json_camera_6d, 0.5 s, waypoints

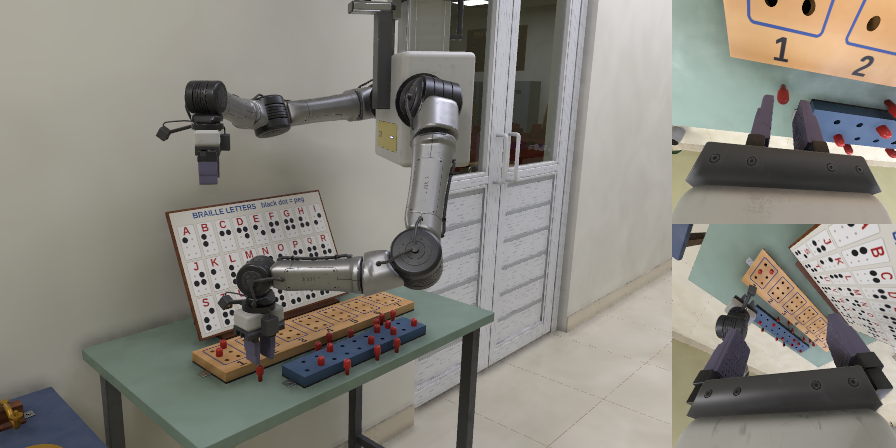R -285 -109 1301, -1 97 22, -15 -22 96, 94. L -161 276 1228, 0 98 22, 73 -15 67, 26. Base. Camera 581, 1 -98 -22
{"right": {"position": [-0.285, -0.109, 1.301], "rotation": [-0.988, 0.028, -0.150, -0.153, -0.221, 0.963], "gripper": 0.094}, "left": {"position": [-0.161, 0.276, 1.228], "rotation": [-0.686, -0.163, 0.709, 0.728, -0.150, 0.669], "gripper": 0.026}, "base": [0.000, 0.000, 0.000]}

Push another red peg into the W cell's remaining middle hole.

{"right": {"position": [-0.285, -0.109, 1.301], "rotation": [-0.988, 0.028, -0.150, -0.153, -0.220, 0.963], "gripper": 0.094}, "left": {"position": [-0.162, 0.306, 1.234], "rotation": [-0.688, -0.164, 0.707, 0.726, -0.149, 0.671], "gripper": 0.026}, "base": [0.000, 0.000, 0.000]}
